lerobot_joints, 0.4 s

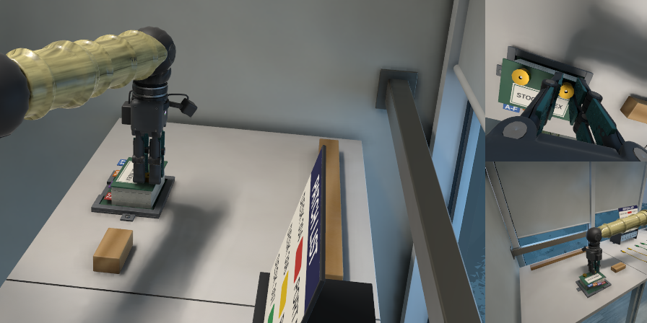R joints 118 48 71 126 -73 -82 -101, 571 -137 73, 0 -1 -100, -8 -100 1, 21. Torso joints 447. Base. Camera 699 -1526 698, 3 92 -39, 100 -1 6
{"j1.pos": 118.5, "j2.pos": 47.7, "j3.pos": 71.5, "j4.pos": 126.1, "j5.pos": -73.2, "j6.pos": -82.2, "j7.pos": -101.4, "grip.pos": 19, "t1.pos": 447.2, "forward.pos": 0.0, "left.pos": 0.0, "turn_left.pos": 0.0}

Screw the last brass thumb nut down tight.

{"j1.pos": 122.5, "j2.pos": 46.7, "j3.pos": 66.9, "j4.pos": 125.9, "j5.pos": -71.5, "j6.pos": -79.5, "j7.pos": -53.2, "grip.pos": 15, "t1.pos": 446.8, "forward.pos": -0.1, "left.pos": 0.0, "turn_left.pos": 0.0}
